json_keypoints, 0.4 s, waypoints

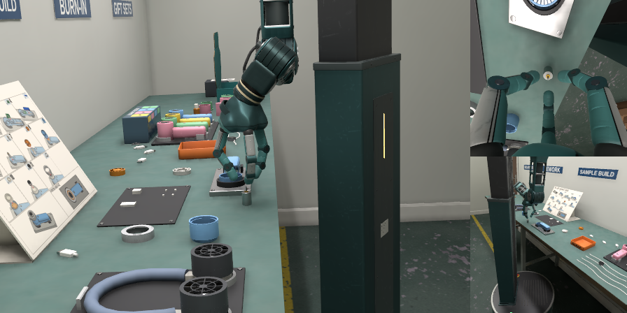R 18 266 64, 1 0 -100, -96 -27 -1, 33, tips 0 -25 152, 22 13 152, -21 12 152. Base. Camera -669 1327 379, 54 -81 -21, -84 -55 -5
{"arm": {"points": [16.9, 266.5, 183.7, 43.2, 273.6, 63.9, -8.1, 259.2, 63.6], "thumb": [0.0, -24.9, 152.2], "index": [21.8, 12.6, 152.5], "middle": [-21.5, 12.4, 152.4]}, "base": [0.0, 0.0, 0.000]}

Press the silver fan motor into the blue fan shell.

{"arm": {"points": [17.8, 267.5, 174.4, 43.2, 274.6, 54.3, -8.2, 260.2, 54.4], "thumb": [0.0, -24.5, 152.1], "index": [21.3, 12.6, 152.6], "middle": [-21.4, 12.7, 152.4]}, "base": [0.1, 0.0, 0.000]}
